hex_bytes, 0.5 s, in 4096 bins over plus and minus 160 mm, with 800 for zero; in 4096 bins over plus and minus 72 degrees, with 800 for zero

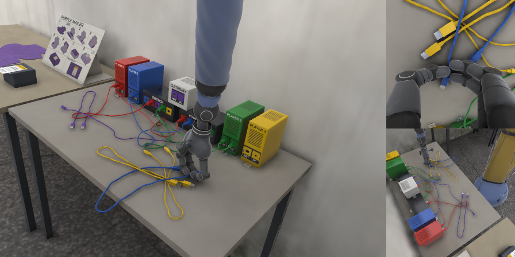R 65 666 852, -7 99 9, -57 -11 81, 0, tips 0 -13 158, 15 6 160, -15 9 159. Base. Camera 673, 5 50 87, 99 -11 0

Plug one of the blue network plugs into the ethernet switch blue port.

80081F6C1800800800FF780081D7F88007E17F78007E97F3800800800
